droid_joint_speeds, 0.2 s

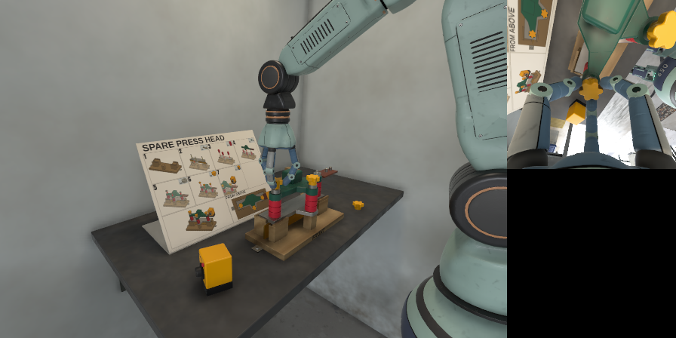R joints 9 0 114 2 56 -165, 369 -61 178, -1 0 -100, -91 43 1, 31, tips 0 -25 146, 20 12 147, -19 12 147. Torso joints 188. Base. Camera 140 510 391, 44 -85 -29, -89 -46 1

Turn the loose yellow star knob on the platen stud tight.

[0.00, 0.00, 0.00, 0.00, 0.00, 0.00, 0.91, 0.000, 0.095, -0.047, -0.113, -0.064, -0.069, 0.101, -0.056, -0.069, 0.000, 0.000, 0.000, 0.00]
